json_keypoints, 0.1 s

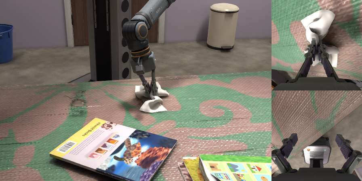R 605 12 138, 0 0 -100, 0 -100 0, 106. L 281 525 28, -13 24 -96, 48 -83 -27, 5. Camera 1167 1096 565, -72 -53 -45, -59 81 1
{"right": {"points": [605.2, 12.1, 257.7, 604.9, 74.8, 137.6, 604.8, -51.1, 137.8]}, "left": {"points": [296.9, 495.7, 143.2, 287.4, 514.5, 24.4, 275.4, 535.1, 31.2]}}

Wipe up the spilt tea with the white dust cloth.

{"right": {"points": [605.4, 12.1, 257.7, 605.1, 74.9, 137.6, 605.0, -51.1, 137.8]}, "left": {"points": [264.7, 478.5, 141.9, 254.4, 497.0, 23.2, 242.8, 517.1, 29.8]}}
